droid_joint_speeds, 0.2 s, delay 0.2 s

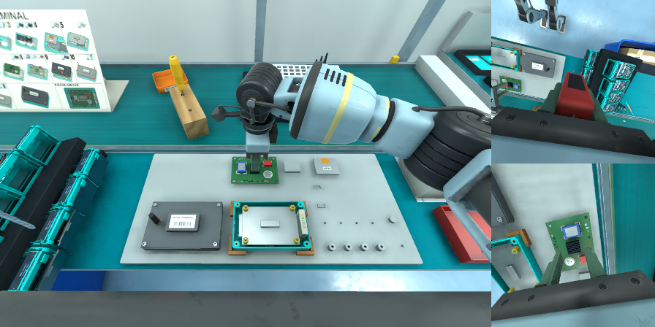R joints 106 13 -83 82 -103 91 -22, 533 -23 71, -1 1 -100, 100 0 -1, 41. L joints 148 73 -75 129 -54 115 -114, 310 322 360, -1 -1 -100, 0 100 -1, 42. Torso joints 374. Base. Head 0 54. Camera 199 0 516, 58 0 -81, 0 -100 0

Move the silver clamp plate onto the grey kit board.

[-0.04, 0.27, 0.03, 0.84, 0.04, 0.12, 0.55, 0.18, 0.00, 0.00, 0.00, 0.00, -0.01, 0.00, -0.01, 0.70, 0.000, 0.000, 0.000, 0.00, 0.00, 0.00]
